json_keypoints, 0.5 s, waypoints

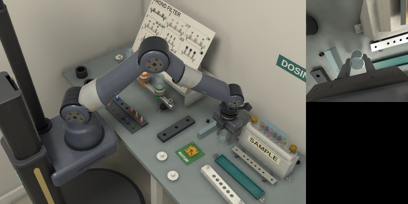R 512 -344 849, -1 0 -100, 1 -100 0, 38. Base. Camera -233 -850 1892, 43 57 -70, 79 -61 -1
{"arm": {"points": [512.5, -343.9, 968.9, 511.4, -315.4, 848.8, 511.9, -373.3, 849.1]}, "base": [0.0, 0.0, 0.000]}

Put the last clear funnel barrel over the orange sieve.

{"arm": {"points": [509.2, -322.4, 1049.3, 509.6, -295.7, 929.2, 510.1, -350.5, 929.5]}, "base": [0.8, 0.2, 0.000]}
